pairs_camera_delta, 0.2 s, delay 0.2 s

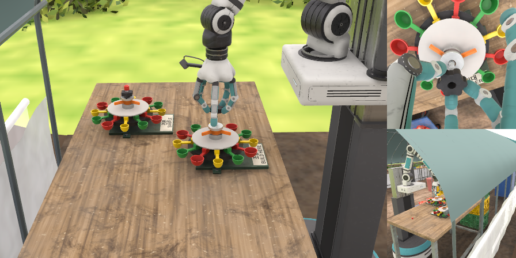R 64 -61 1337, 1 89 45, 98 -10 19, 32, tips 0 -24 146, 89 -29 145, 14 19 146, -14 19 146, -96 -32 142. Base. Camera 722, -1 -89 -46

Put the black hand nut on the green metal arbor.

position x=-1 y=+8 z=+4 grip=-15 thumb thumb_x=+0 thumb_y=+13 thumb_z=-6 index index_x=+0 index_y=+0 index_z=+0 middle middle_x=-4 middle_y=-10 middle_z=-5 ring ring_x=+4 ring_y=-11 ring_z=-5 little little_x=+0 little_y=+0 little_z=+0 | base forward=+0 left=+0 turn_left=+0.0
